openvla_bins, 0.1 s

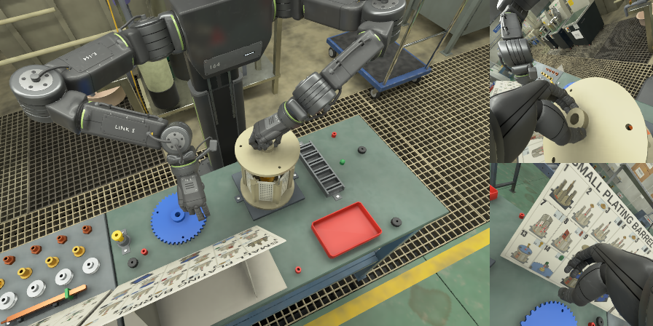R -109 115 744, 6 56 83, 24 80 -56, 24, tips 12 21 104, 20 57 105, 6 58 105, -8 34 56, -18 33 50. L 56 -49 751, 5 56 83, 100 -7 -1, 28, tips 13 -16 104, 20 -56 105, 6 -56 105, -8 -36 47, -18 -35 42. Base. Camera 824, -6 -56 -82

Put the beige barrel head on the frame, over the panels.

128 128 128 128 128 128 76 128 128 128 128 128 128 128 128 128 128 128 128 128 128 128 128 130 131 128 128 128 40 128 128 128 128 128 128 128 128 128 128 128 128 128 128 128 128 128 128
